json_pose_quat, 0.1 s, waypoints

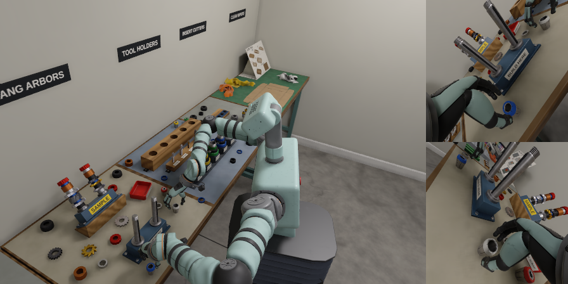R 452 20 41, 0 0 -100, 82 57 0, 46, tips 13 11 104, 20 69 105, 5 68 105. L 438 331 70, 0 0 -100, -91 42 0, 43, tips 13 -11 105, 20 -67 105, 5 -67 105. Base. Camera 138 920 1002, 15 -82 -55, -97 -22 6
{"right": {"position": [0.452, 0.020, 0.041], "rotation": [0.001, -0.462, -0.887, 0.000], "gripper": 0.046, "thumb": [0.013, 0.011, 0.104], "index": [0.020, 0.069, 0.105], "middle": [0.005, 0.068, 0.105]}, "left": {"position": [0.438, 0.331, 0.070], "rotation": [0.000, 0.538, -0.843, 0.000], "gripper": 0.043, "thumb": [0.013, -0.011, 0.105], "index": [0.020, -0.067, 0.105], "middle": [0.005, -0.067, 0.105]}, "base": [0.000, 0.000, 0.000]}

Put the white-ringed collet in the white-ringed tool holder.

{"right": {"position": [0.451, 0.019, 0.034], "rotation": [0.001, -0.464, -0.886, -0.001], "gripper": 0.044, "index": [0.020, 0.067, 0.105], "middle": [0.005, 0.067, 0.105]}, "left": {"rotation": [0.003, 0.540, -0.842, 0.003]}}
